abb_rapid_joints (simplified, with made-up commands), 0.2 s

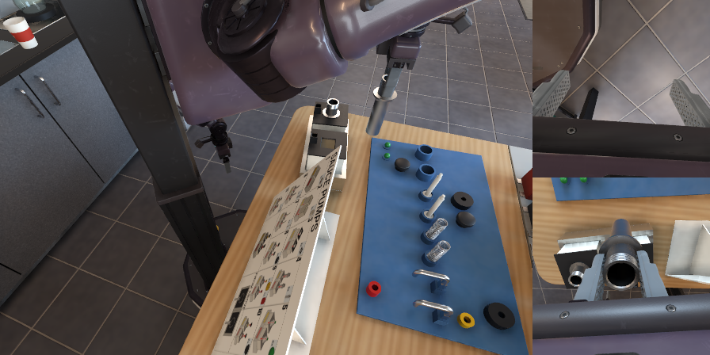R joints 124 32 -114 120 -72 22 30, 397 -108 1098, 1 -1 -100, -57 -82 0, 33. L joints -38 4 16 68 -15 -31 -3, 60 330 544, 0 0 -100, 0 100 0, 110. Torso joints 810. Base. Camera -48 -532 1478, 20 59 -78, 93 -36 -3
T_ROB_R: MoveAbsJ [124.2,32.5,-113.6,120.4,-72.2,22.0,30.2], v10, fine, tool0;
T_ROB_R: g_MoveTo 32.8;
T_ROB_L: MoveAbsJ [-38.3,3.6,16.1,68.4,-14.7,-31.0,-3.0], v10, fine, tool0;
T_ROB_L: g_MoveTo 110.0;
Set_torso [809.6];
Set_base [0.0,0.0,0.0];

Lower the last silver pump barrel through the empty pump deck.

T_ROB_R: MoveAbsJ [124.0,30.7,-109.2,128.5,-70.8,21.8,40.5], v300, fine, tool0;
T_ROB_R: g_MoveTo 28.8;
T_ROB_L: MoveAbsJ [-38.1,3.6,16.0,68.0,-14.7,-30.8,-3.0], v10, fine, tool0;
Set_torso [810.7];
Set_base [0.1,0.1,0.0];
